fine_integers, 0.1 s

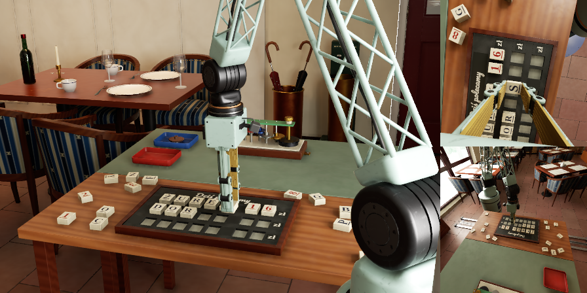R 462 -418 79, -3 -1 -100, -1 100 0, 43. Base. Camera 79 854 690, 29 -90 -33, -95 -30 -2
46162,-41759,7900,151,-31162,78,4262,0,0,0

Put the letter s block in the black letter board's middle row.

51132,-41795,7675,168,-31422,51,3393,5,0,0
